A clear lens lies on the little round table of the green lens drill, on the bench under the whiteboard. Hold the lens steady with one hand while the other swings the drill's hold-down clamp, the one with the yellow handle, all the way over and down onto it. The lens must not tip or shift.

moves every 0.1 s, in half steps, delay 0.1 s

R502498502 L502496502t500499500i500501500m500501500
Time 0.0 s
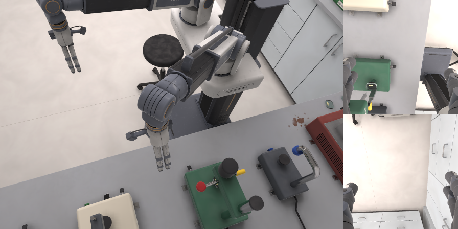C561 R407682414501600500531500405126t500425646i512574647m488574647e426629427 L496668313500600500468500595126t500575645i512426647m488426647e508617333

R514500490498504498500 L516492500498500502500t500498501
R534504472496512496500 L538486496496500504500t500491503i500507502m500507502
R558510454492520494500 L564478490494502504500t500496500i500504500m500504500
R574516438490526492500 L584472486492502506500t500497499i500505500m500505500
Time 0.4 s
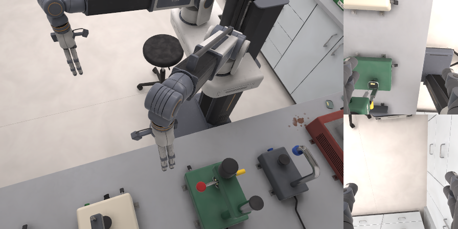C561 R412683410502600498526498404126t500425646i512574647m488574647e428629426 L500667312498600498469501595124t500570647i512430647m488430647e512617333

R584518430490530490500 L596468484490502506500t500493498i500509499m500509499
R586518428490532490500 L598468484490504506500t500495500i500501500m500501500
R586518428490532488500 L598468484490504506500t500490502i500507501m500507501
R584518428488532488500 L598470486492502506500t500497499i500504499m500504499
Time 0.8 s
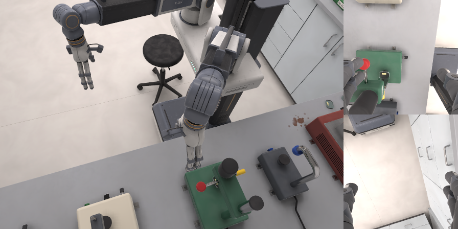C561 R429687395508599490505490401126t500425646i512574647m488574647e440633418 L519661309494599492471506595111t500564646i512436647m488436647e529613334

R584518428488532486500 L598472488492502508500t500493499i500510499m500510499
R584518428488530486500 L596476488492502508500t500494499i500509499m500509499
R584518428488530484500 L592482490492500508500t500493500i500511500m500511500
R584518428488530484500 L590488492494500508500t500494500i500506500m500506500
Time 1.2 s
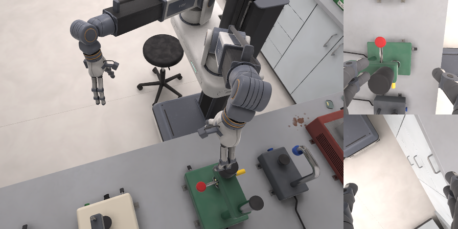C561 R446691380514597481481484403126t500425646i512574647m488574647e452638411 L539656305487598486472510595092t500556646i512446647m488446647e548609335

R584518428488530482500 L586494494494500510500t500494500i500511500m500511500
R584518428488530482500 L584500496494500510500t500493500i500505500m500505500
R584518428488530482500 L578508496496500510500t500492500i500505500m500505500
R584518428488530482500 L574514496498500512500t500498500
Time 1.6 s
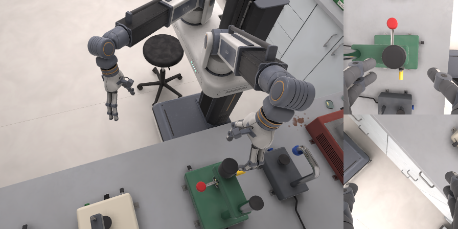C561 R464695364520593470459480411126t500425646i512574647m488574647e463643403 L556655304480596482471512595075t500548646i512456647m488456647e566609336

R584520428486530480500 L568522494498500512500t500496500i500508500m500508500
R584520430486528480500 L564530494498500512500t500500499i500502500m500502500
R584518430486528480500 L560538494498500512500t500497500i500501500m500501500
R584518430486528480500 L556546494498500514500t500496500i500502500m500502500
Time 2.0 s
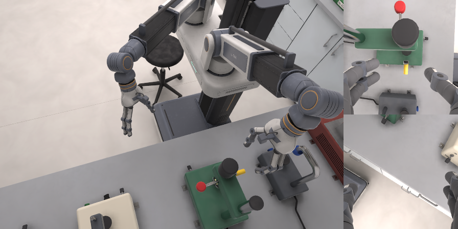C561 R481700349525587458439481423126t500425646i512574647m488574647e476650397 L570661302472594481470510595068t500545646i512460647m488460647e582615335

R584518428486528478500 L552552496500500514500t500498500i500499500m500499500
R584520430486528478500 L546556496500500514500t500499500
R582520430484528478500 L542560496500500514500
R584520430484526478500 L538564498500500516500
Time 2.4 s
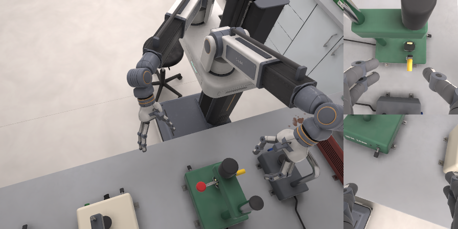C561 R499704333528579445422485439126t500425646i512574647m488574647e489658390 L580672300462591481469507595066t500542646i512460647m488460647e595625335

R584518430484526478500 L536566500502500516500
R584518428484526478500 L532568500502500514500
R580518432482524480500 L528564500500500514500
R576518436484520482500 L524560502500498512500
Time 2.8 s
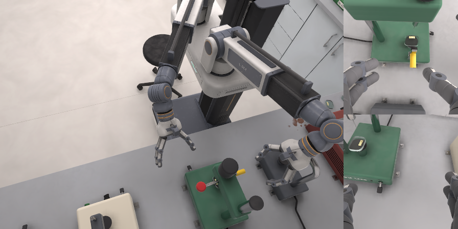C561 R516708318528568432410493456126t500425646i512574647m488574647e504667384 L587687300452586482469503595066t500542646i512459647m488459647e606639334

R566514448486516484500 L520548502500498510500
R550510460488512488500 L516536502500500508500
R534506474492508492500 L510522502
R518502486496506496500 L506512502500500502500
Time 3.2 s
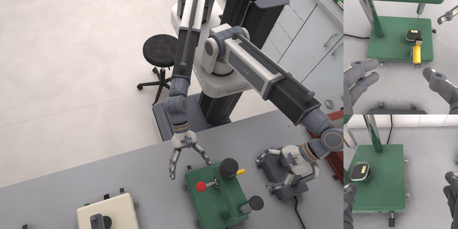C561 R529711307527559423406499466126t500425646i512574647m488574647e516675379 L591696300446582482468500595066t500542646i512459647m488459647e613650334

R508500494
R502498500498500500500
hold
hold
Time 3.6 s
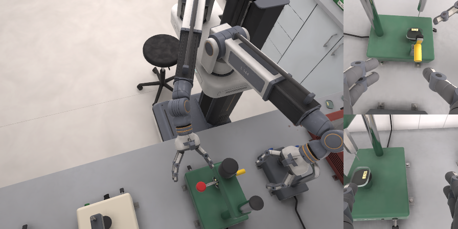C561 R531712305526557422405500468126t500425646i512574647m488574647e519676378 L592698300446582482468500595066t500542646i512459647m488459647e614651334

hold
R500498502
hold
R500496502 L498496504
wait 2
L500496502
hold
R502498500 L500502502
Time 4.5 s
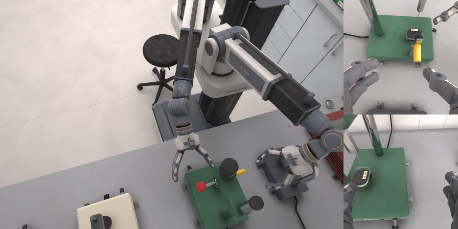C561 R531712305526557422405500468126t500425646i512574647m488574647e518676378 L591697300446582482468500595066t500542646i512459647m488459647e614651334

R510506484 L498520500502500496500
R516516468500500498500 L494540496504500492500
R518522462 L492558494504500488500
R514524468 L490564496504500488500
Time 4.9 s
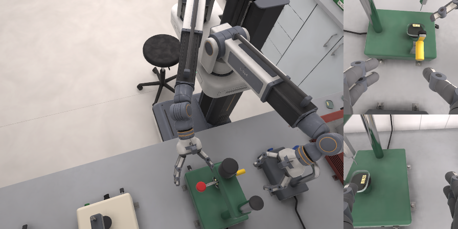C561 R533714301526557422405500468126t500425646i512574647m488574647e520678374 L591703299448584483468499595066t500542646i512459647m488459647e612654333

R510520480 L486560500504500488500
R506516488 L482552498502500490500
R504510496 L482540498502500492500
R502508500 L484528496502500494500
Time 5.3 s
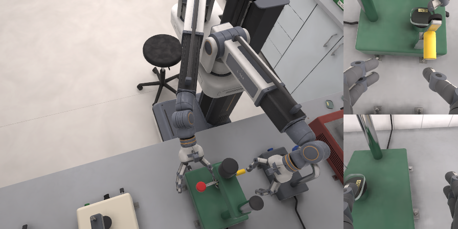C561 R535718296527557422405500468126t500425646i512574647m488574647e522682369 L588716298455588485468500595066t500542646i512459647m488459647e607662331

R500506502 L488516498
R498506502 L488508498
R498502502
hold
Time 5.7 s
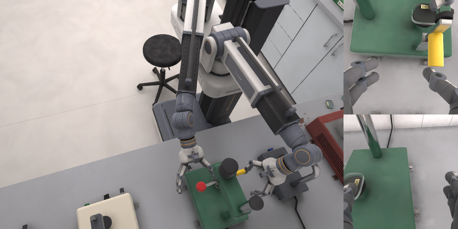C561 R535720296527557422405501468126t500425645i512574647m488574647e522683369 L586720297457589486468499595066t500542646i512459647m488459647e603666330

hold
L494492500
L490486500498500502500
L488480498498500504500
L490478498498500504500
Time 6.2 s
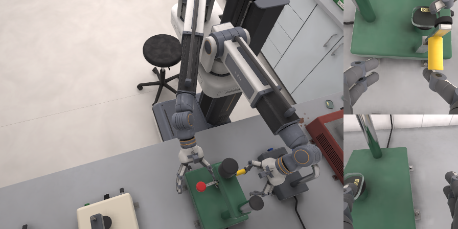C561 R535720296527557422405501468126t500424645i512574647m488574647e522683369 L585719297456589486468500595066t500542646i512459647m488459647e603665330

L486476498498500506500
L482476496498500506500
L478476494498500508500
Rt500501501 L476478494498500508500
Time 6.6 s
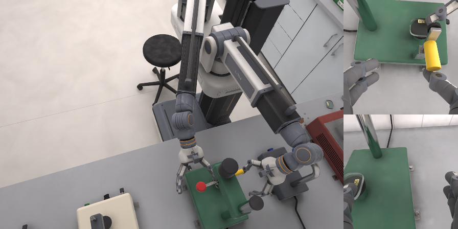C561 R535720296527557422405501468126t500424645i512574647m488574647e522683369 L582715296453587484468500595066t500542646i512459647m488459647e602663330

L474482494498500508500
L474484494496500508500
Rt500501500 L476488494496500508500
L478492494498500508500
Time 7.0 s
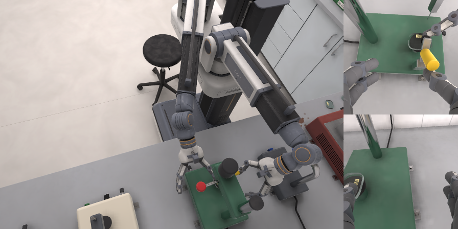C561 R535720296527557422405501468126t500425646i512574647m488574647e522683369 L577711294448584483469500595066t500542646i512459647m488459647e600661329

L480496494498498508500
L482498496498498506500t500499499
L484500498498500504500
L488500498500500504500
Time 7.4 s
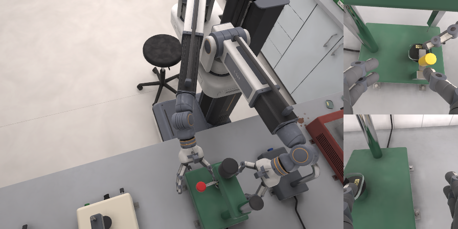C561 R535720296527557422405501468126t500425645i512574647m488574647e522683369 L573710293444581481468500595066t500542646i512459647m488459647e599662329

Rt500502500 Lt500501500
L498498502
hold
Lt500500501
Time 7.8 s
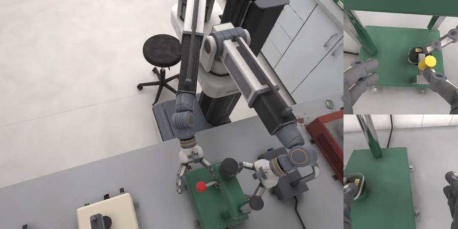C561 R535720296527557422405501468126t500425645i512574647m488574647e522683369 L571711292443580481468499595066t500542645i512459647m488459647e598663328

hold
R498494502t500502501 L504496504t500500501
R498488504 L510492506
R494476508t500501501 L522482508
R490468518t500499500 L530470512
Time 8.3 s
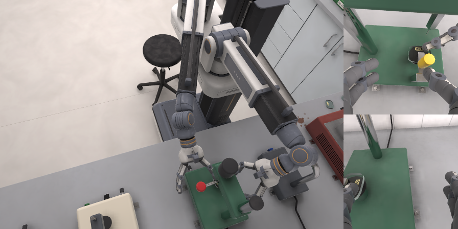C561 R535719297527557422405501468126t500426646i512574647m488574647e522683369 L573710293443580481468499595066t500542646i512459647m488459647e599663329

R478462536 L538456516
R466460552 L542446516
R458462566 L544440516
R456466572 L542442516
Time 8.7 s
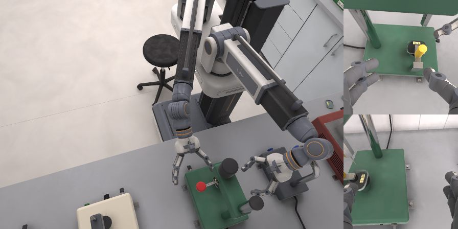C561 R530711304527557422405501468126t500426646i512574647m488574647e518677375 L581701296443580481468500595066t500542646i512459647m488459647e605657331

R462474566 L534452512
R472480550 L522466508
R486490528 L510480506
hold
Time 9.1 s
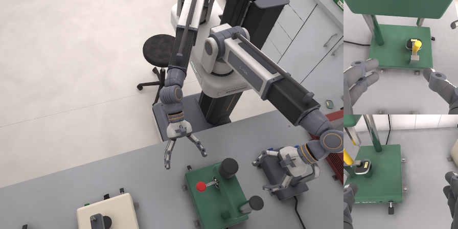C561 R523707316527557422405500468126t500426646i512574647m488574647e512672387 L587693298443580481468500595066t500542646i512459647m488459647e611649332

R498498502 L500498502
hold
hold
hold
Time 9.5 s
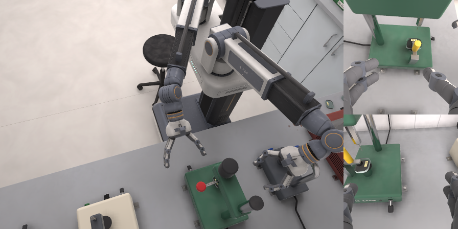C561 R522707317527557422405500468126t500426646i512574647m488574647e512672389 L587693298443580481468499595066t500542646i512459647m488459647e612648332

hold
hold
hold
hold
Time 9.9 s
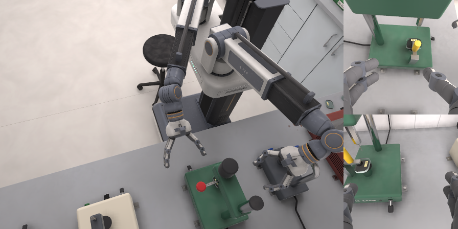C561 R522707317527557422405500468126t500426646i512574647m488574647e512672389 L587693298443580481468499595066t500542646i512459647m488459647e612648332

hold
hold
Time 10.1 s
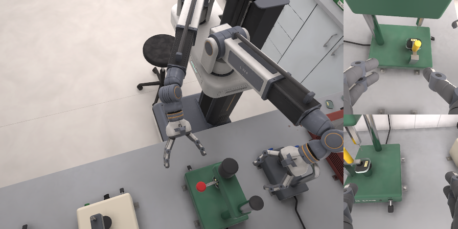C561 R522707317527557422405500468126t500426646i512574647m488574647e512672388 L587693298443580481468499595066t500542646i512459647m488459647e612648332

hold
hold
hold
hold
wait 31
done
